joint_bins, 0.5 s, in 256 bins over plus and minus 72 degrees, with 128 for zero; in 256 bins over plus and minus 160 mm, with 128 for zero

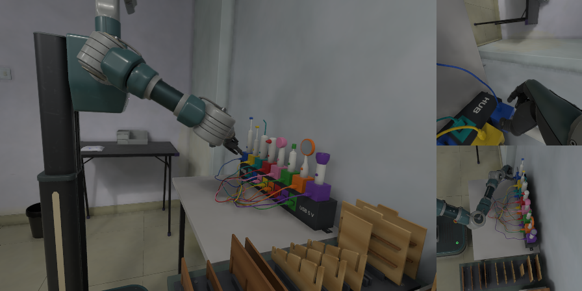R joints 60 18 -79 87 38 -43 -38, 622 122 141, 75 -4 -66, -8 98 -16, 23, tips 15 20 124, 15 73 126, 7 44 73, -10 41 63, -22 39 57. Torso joints 771. Base. Camera 153 -820 355, 35 92 -17, 94 -34 6

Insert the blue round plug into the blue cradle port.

114 132 140 157 101 97 170 60 128 128 128 128 128 128 128 128 128 128 127 130 128 128 130 128 128 128 128
